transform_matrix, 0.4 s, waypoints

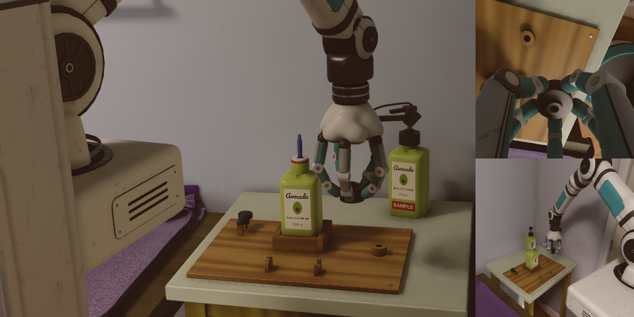R 636 -135 144, 0 0 -100, -87 49 0, 34, tips 0 -25 146, 23 -8 146, 15 20 146, -15 21 146, -25 -7 146. Base. Camera -548 -564 595, 84 46 -30, 46 -89 -6
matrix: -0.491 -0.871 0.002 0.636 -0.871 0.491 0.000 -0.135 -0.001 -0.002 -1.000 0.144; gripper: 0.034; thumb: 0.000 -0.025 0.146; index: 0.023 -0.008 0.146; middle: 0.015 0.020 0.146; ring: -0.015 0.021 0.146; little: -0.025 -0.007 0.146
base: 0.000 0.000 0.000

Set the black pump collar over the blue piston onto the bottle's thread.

matrix: -0.314 -0.949 -0.002 0.699 -0.949 0.314 0.004 -0.025 -0.003 0.003 -1.000 0.247; gripper: 0.020; thumb: 0.000 -0.012 0.139; index: 0.004 -0.001 0.136; middle: 0.003 0.004 0.136; ring: -0.004 0.003 0.136; little: -0.005 -0.003 0.136
